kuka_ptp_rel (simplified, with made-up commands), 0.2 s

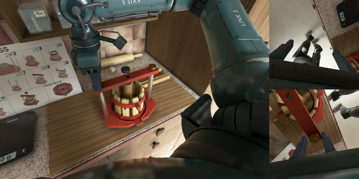R joints 118 40 -105 111 -69 86 4, 405 -142 1144, 0 0 -100, -90 44 0, 40. L joints 134 71 -94 127 -55 111 -78, 282 281 1244, 0 0 -100, 65 -76 0, 110. Torso joints 479. Base. Head -38 45. Camera 94 -50 1410, 56 -44 -70, -61 -79 0

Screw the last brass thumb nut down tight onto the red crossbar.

R: PTP_REL {A1 -1.19, A2 -0.06, A3 1.75, A4 0.21, A5 -0.94, A6 1.15, A7 -21.11}
L: PTP_REL {A1 0.05, A2 0.15, A3 0.04, A4 -0.02, A5 0.02, A6 0.10, A7 -0.10}
